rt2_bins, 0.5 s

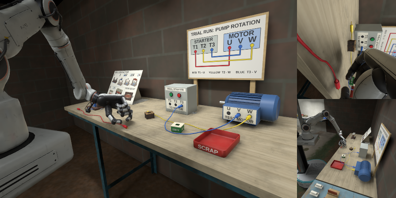R 594 12 812, -37 -70 -61, 88 -48 3, 9, tips 24 45 155, 25 89 156, 8 62 105, -14 57 94, -30 56 84. Base. Camera -79 -462 1111, 88 42 -22, 42 -90 -8

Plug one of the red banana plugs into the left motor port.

0 126 125 106 128 128 128 238 128 128 128 128 128 128 128 128 128 128 128 128 128 128 128 128 128 128
